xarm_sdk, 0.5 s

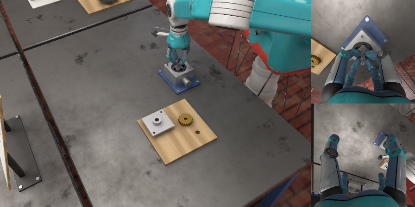R 488 -155 333, 0 0 -100, 0 100 0, 126, tips 0 -73 123, 72 0 123, 0 72 123, -72 0 123. L 400 3 96, -1 2 -100, 30 -95 -2, 17, tips 0 15 123, 16 0 123, 0 -16 124, -14 0 124. Camera 626 788 800, -10 -64 -76, -98 21 -4
right.set_servo_cartesian([487.5, -155.3, 333.4, 180.0, -0.1, 180.0])
right.set_gripper_position(850)
right.move_thumb(0.0, -72.5, 123.2)
right.move_index(72.4, 0.0, 123.3)
right.move_middle(0.0, 72.4, 123.3)
right.move_ring(-72.4, 0.0, 123.3)
left.set_servo_cartesian([400.4, 3.3, 96.0, -178.7, 0.1, 17.4])
left.set_gripper_position(115)
left.move_thumb(0.0, 14.8, 123.3)
left.move_index(15.8, 0.0, 123.4)
left.move_middle(0.0, -15.7, 124.5)
left.move_ring(-14.4, 0.0, 123.5)

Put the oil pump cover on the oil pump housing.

right.set_servo_cartesian([487.3, -155.3, 333.7, 180.0, -0.1, 180.0])
left.set_servo_cartesian([440.3, 68.6, 129.3, -178.7, 0.1, 17.4])
left.set_gripper_position(337)
left.move_thumb(0.0, 31.2, 123.3)
left.move_index(31.7, 0.0, 123.4)
left.move_middle(0.0, -31.9, 123.5)
left.move_ring(-31.6, 0.0, 123.5)
